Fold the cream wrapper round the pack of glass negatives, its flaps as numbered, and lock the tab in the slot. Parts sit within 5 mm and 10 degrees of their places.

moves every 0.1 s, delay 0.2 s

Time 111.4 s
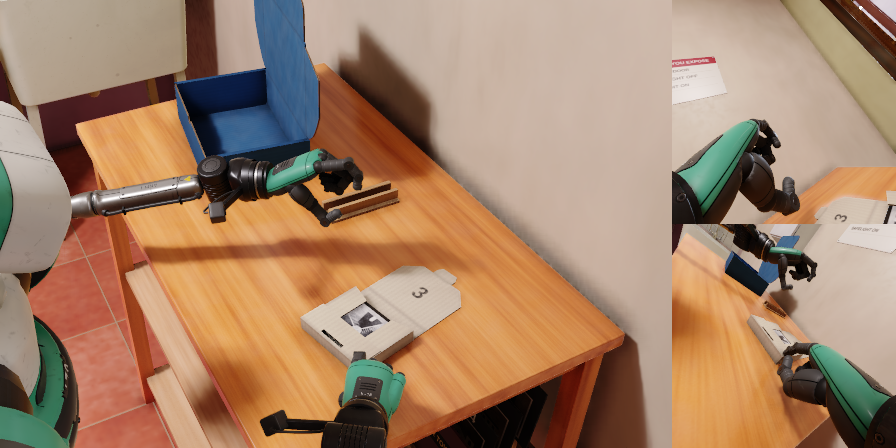C538 R513727439508591541518459589000t532578595i529610621m505540564r490538559l478537554e486680317 L512688507587545480453588496029t516484607i516422607m506456574r490459566l479461560e375700509

L546512529488479504500e543508495
L547519521490480509500e546506494
Ri498485504 L546525510492484515500e547501494
L544528500493488519500e547495495
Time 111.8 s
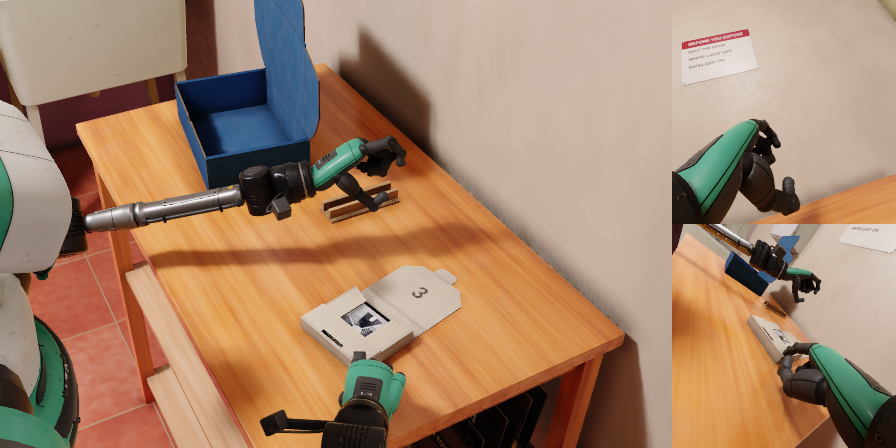C538 R513727439509591540518459589000t532578595i529610621m505540564r490538559l478537554e486680317 L530691521590544499458585467029t516484607i516422607m506456574r490459566l479461560e392704508

L541529490495492523500e547490495
L536528481497496526500e546486495
L530525475499499527500
L523520473500502528500
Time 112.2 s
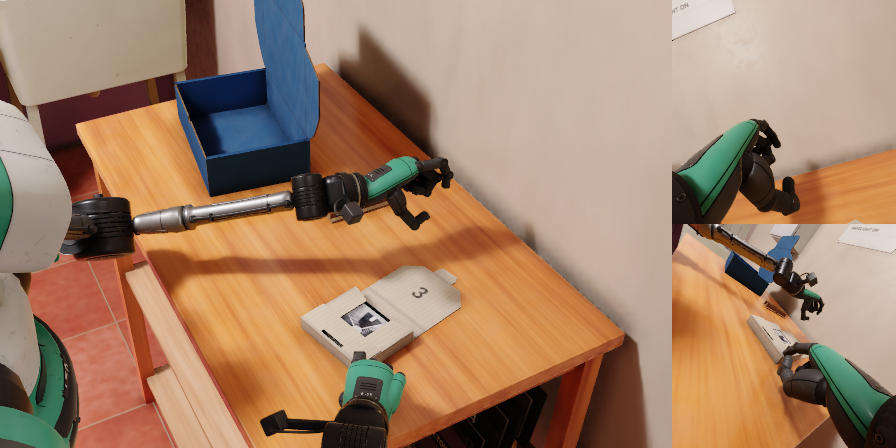C538 R513727439508591541518459589000t532578595i529610621m505540564r490538559l478537554e486680317 L547703520574567506443567453029t516484607i516422607m506456574r490459566l479461560e411703506

L515516473500504528500
L508511475500505527500e533473496
L502507478499505526500e529471497
L496502482498504524500e525472497
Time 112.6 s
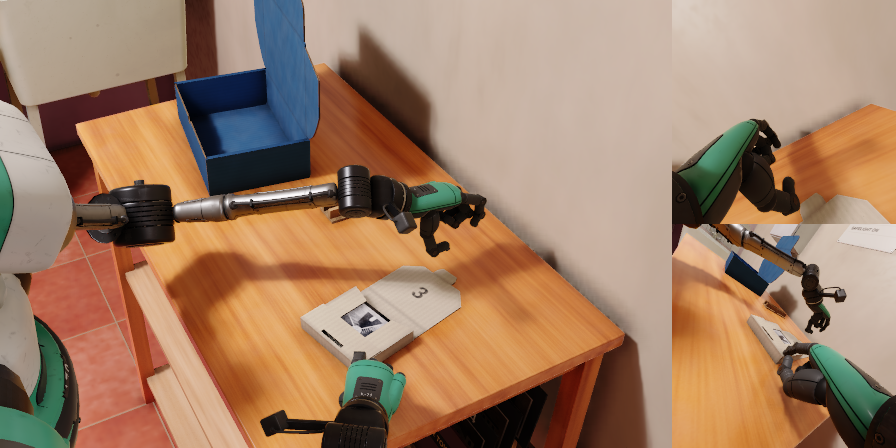C538 R513727439508591541518459589000t532578595i529610621m505540564r490538559l478537554e486680317 L555712508543590503420539455029t516484607i516422607m506456574r490459566l479461560e429695503

L493499483498504521500e521475496
L491496486498504519500e517477496
L491494489498504516500e514479497
L492494492499504513500e511483497
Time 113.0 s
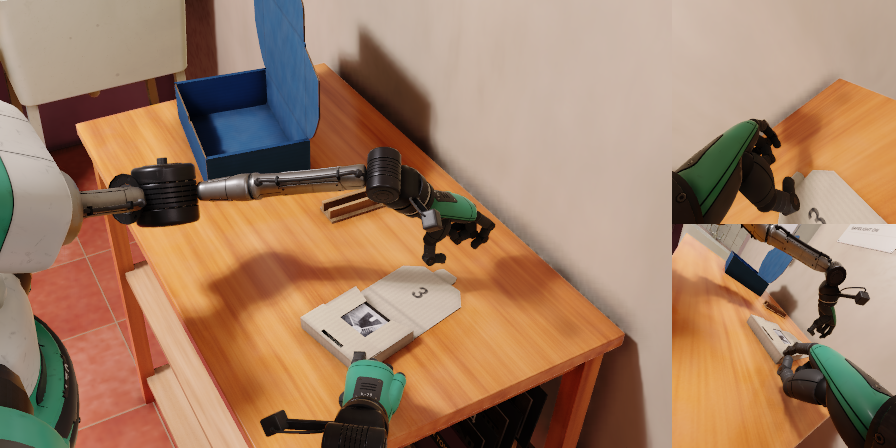C538 R513727439508591541518459589000t532578595i529610621m505540564r490538559l478537554e486680317 L552713500511599499409510461029t516484607i516422607m506456574r490459566l479461560e439683502

L494494494499503510500e508487497
L496496496499502507500e506491498
L498498498
hold
